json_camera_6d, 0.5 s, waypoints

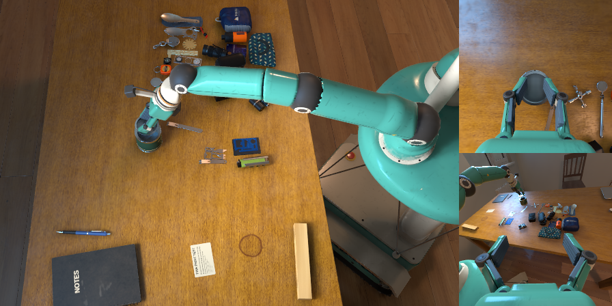R 359 -503 1387, -89 46 5, -37 -76 54, 96. L -233 -85 1322, -54 40 74, 1 -88 48, 40. Camera 1239, 6 -48 -88
{"right": {"position": [0.359, -0.503, 1.387], "rotation": [-0.285, -0.464, -0.839, -0.365, -0.757, 0.542], "gripper": 0.096}, "left": {"position": [-0.233, -0.085, 1.322], "rotation": [-0.843, -0.263, -0.470, 0.009, -0.880, 0.475], "gripper": 0.040}}

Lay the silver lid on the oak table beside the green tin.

{"right": {"position": [0.359, -0.503, 1.387], "rotation": [-0.284, -0.464, -0.839, -0.365, -0.757, 0.542], "gripper": 0.096}, "left": {"position": [-0.197, -0.041, 1.303], "rotation": [-0.864, -0.244, -0.441, -0.003, -0.873, 0.488], "gripper": 0.040}}
